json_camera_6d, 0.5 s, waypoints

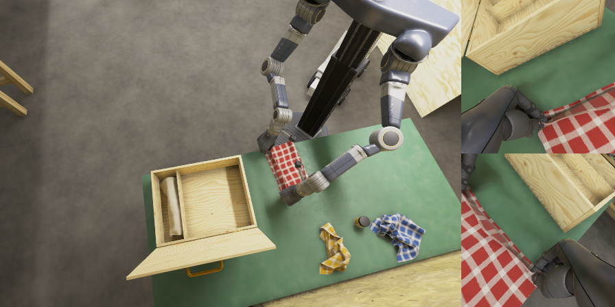R 200 -19 1285, 25 33 91, -79 61 -1, 0, tips 16 48 121, 21 57 126, 3 54 124, -12 47 120, -28 52 109. L 272 193 1194, 17 20 96, 89 -45 -6, 0, tips 13 -48 124, 22 -52 126, 4 -53 127, -12 -43 120, -28 -49 109. Base. Camera 2060, 0 -39 -92
{"right": {"position": [0.200, -0.019, 1.285], "rotation": [0.563, 0.716, -0.412, -0.789, 0.614, -0.010], "gripper": 0.000, "thumb": [0.016, 0.048, 0.121], "index": [0.021, 0.057, 0.126], "middle": [0.003, 0.054, 0.124], "ring": [-0.012, 0.047, 0.120], "little": [-0.028, 0.052, 0.109]}, "left": {"position": [0.272, 0.193, 1.194], "rotation": [-0.418, -0.871, 0.258, 0.892, -0.447, -0.063], "gripper": 0.000, "thumb": [0.013, -0.048, 0.124], "index": [0.022, -0.052, 0.126], "middle": [0.004, -0.053, 0.127], "ring": [-0.012, -0.043, 0.120], "little": [-0.028, -0.049, 0.109]}, "base": [0.000, 0.000, 0.000]}

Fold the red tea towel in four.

{"right": {"position": [0.207, -0.020, 1.285], "rotation": [0.564, 0.714, -0.414, -0.790, 0.612, -0.021], "gripper": 0.000, "thumb": [0.019, 0.072, 0.107], "index": [0.020, 0.038, 0.117], "middle": [0.004, 0.047, 0.120], "ring": [-0.012, 0.047, 0.120], "little": [-0.028, 0.052, 0.109]}, "left": {"position": [0.281, 0.193, 1.194], "rotation": [-0.418, -0.871, 0.257, 0.895, -0.444, -0.051], "gripper": 0.000, "thumb": [0.019, -0.082, 0.106], "index": [0.018, -0.028, 0.115], "middle": [0.005, -0.040, 0.120], "ring": [-0.012, -0.043, 0.120], "little": [-0.028, -0.050, 0.109]}, "base": [0.003, -0.002, -0.002]}
